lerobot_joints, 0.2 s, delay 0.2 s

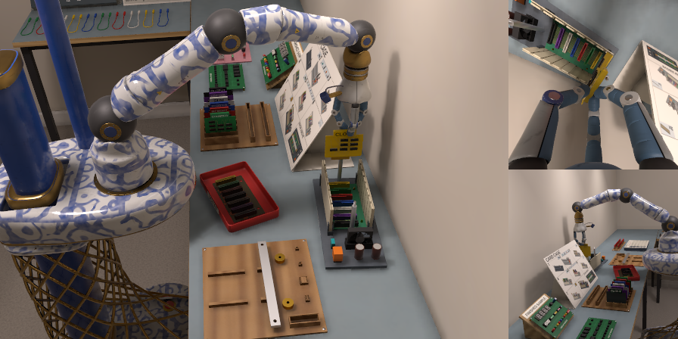R joints -1 50 13 59 -13 75 -72, 646 62 209, -3 -6 -100, 8 99 -6, 5, tips 0 -14 147, 8 5 145, -6 5 145. Torso joints 576. Base. Camera 320 -1063 1003, 5 78 -63, 100 -9 -3
{"j1.pos": -1.2, "j2.pos": 49.6, "j3.pos": 12.7, "j4.pos": 58.7, "j5.pos": -13.4, "j6.pos": 75.1, "j7.pos": -71.9, "grip.pos": 4, "thumb_x.pos": 0.0, "thumb_y.pos": -13.9, "thumb_z.pos": 146.7, "index_x.pos": 7.7, "index_y.pos": 5.2, "index_z.pos": 144.7, "middle_x.pos": -6.5, "middle_y.pos": 5.2, "middle_z.pos": 144.8, "t1.pos": 576.2, "forward.pos": 0.0, "left.pos": 0.0, "turn_left.pos": 0.0}

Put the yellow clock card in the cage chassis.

{"j1.pos": -1.3, "j2.pos": 50.8, "j3.pos": 12.4, "j4.pos": 59.5, "j5.pos": -13.8, "j6.pos": 72.8, "j7.pos": -71.5, "grip.pos": 0, "thumb_x.pos": 0.0, "thumb_y.pos": -2.2, "thumb_z.pos": 141.0, "index_x.pos": -0.3, "index_y.pos": 0.2, "index_z.pos": 139.7, "middle_x.pos": 1.3, "middle_y.pos": -1.0, "middle_z.pos": 139.8, "t1.pos": 576.2, "forward.pos": 0.0, "left.pos": 0.0, "turn_left.pos": 0.0}
